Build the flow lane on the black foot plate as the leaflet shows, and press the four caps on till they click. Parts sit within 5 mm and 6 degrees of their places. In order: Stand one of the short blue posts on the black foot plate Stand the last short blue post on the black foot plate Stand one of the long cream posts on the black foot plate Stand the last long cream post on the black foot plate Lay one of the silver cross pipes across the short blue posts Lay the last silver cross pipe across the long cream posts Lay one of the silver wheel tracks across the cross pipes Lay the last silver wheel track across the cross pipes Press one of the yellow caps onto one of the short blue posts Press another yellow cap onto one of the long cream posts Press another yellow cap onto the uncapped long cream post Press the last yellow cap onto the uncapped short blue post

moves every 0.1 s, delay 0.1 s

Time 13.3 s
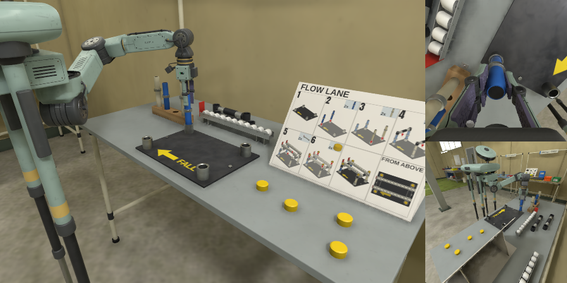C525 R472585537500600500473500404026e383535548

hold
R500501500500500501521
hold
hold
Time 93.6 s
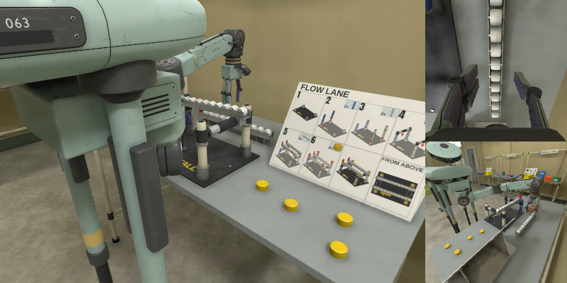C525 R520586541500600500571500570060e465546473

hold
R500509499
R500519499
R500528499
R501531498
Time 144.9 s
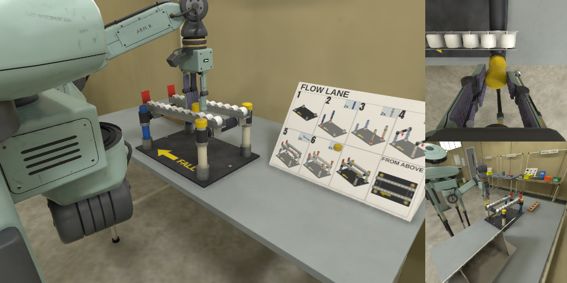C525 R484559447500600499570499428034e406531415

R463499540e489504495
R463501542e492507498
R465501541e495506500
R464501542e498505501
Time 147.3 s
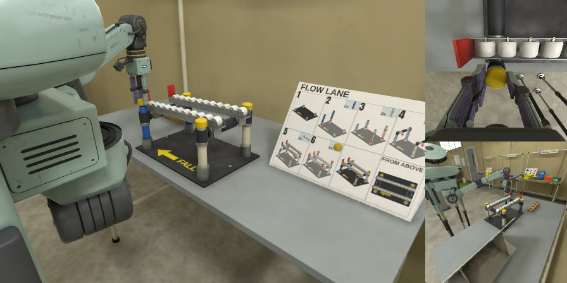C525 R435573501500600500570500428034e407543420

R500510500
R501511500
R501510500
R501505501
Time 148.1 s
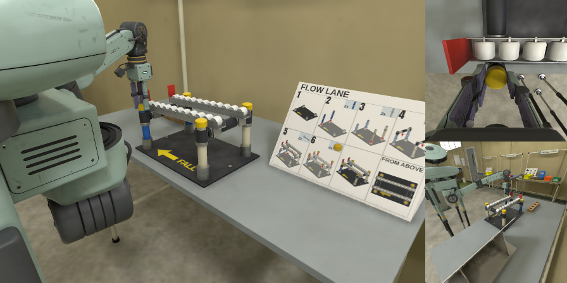C525 R435577501500600500570500428034e406544420

R501497500
hold
hold
R500499500
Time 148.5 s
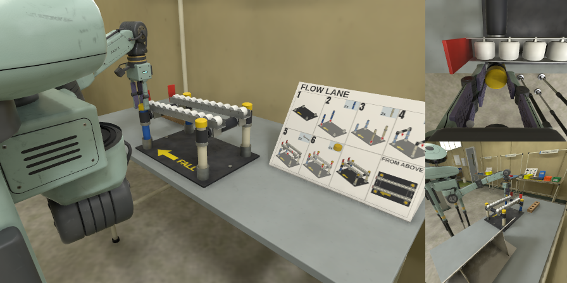C525 R435576501500600500570500428034e406544420

R500501500
R500504500500500499522
R500504500
hold
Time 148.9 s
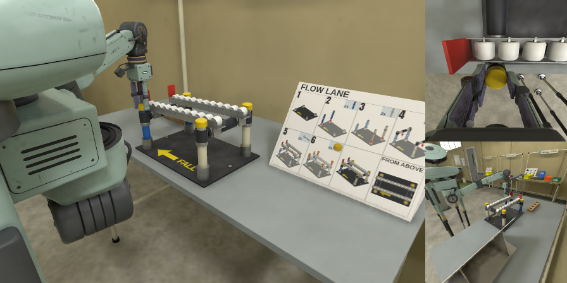C525 R435577501500600500570500428038e406545420

hold
hold
hold
hold
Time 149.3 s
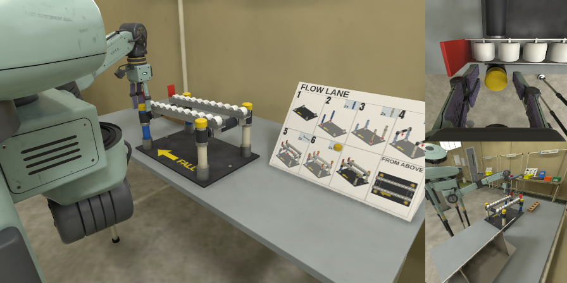C525 R435578501501600500570500428056e405545420

hold
R500489500500500500534
R498479498
R488471489e495482492
R477471479
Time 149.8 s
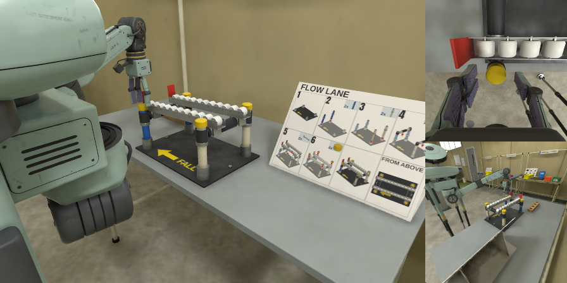C525 R433570499501600500570500428069e406541419

R473475476
R476482477
R481488482
R487492488
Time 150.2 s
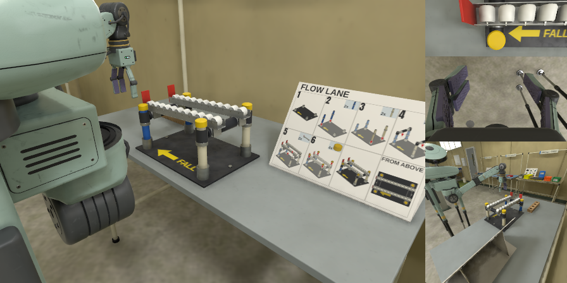C525 R423561489501600501570500428090e396537411

R494496494
hold
hold
hold
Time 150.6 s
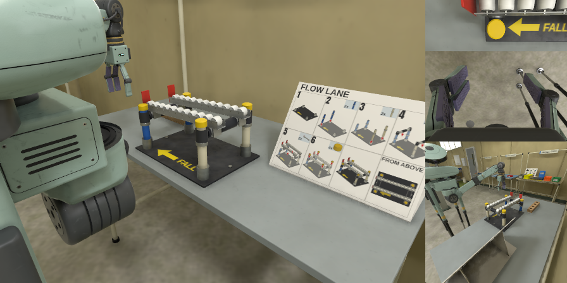C525 R421560488501600500570500428090e395537410

hold
hold
hold
hold
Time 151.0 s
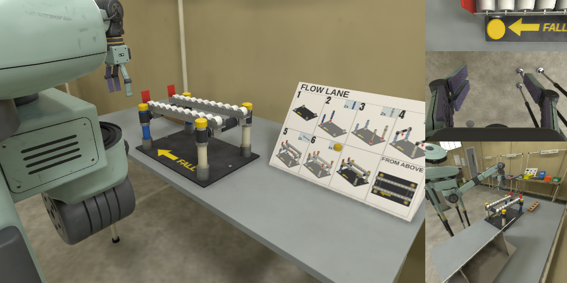C525 R421560488501600500570500428090e395537410

hold
hold
hold
hold
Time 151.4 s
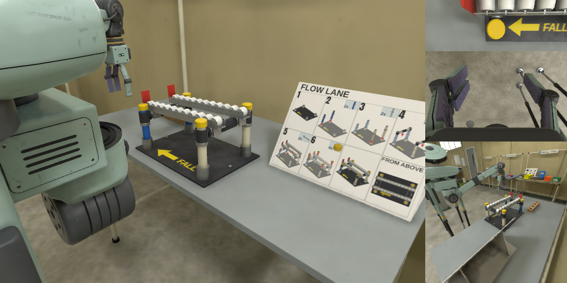C525 R421560488501600500570500428090e395537410

done
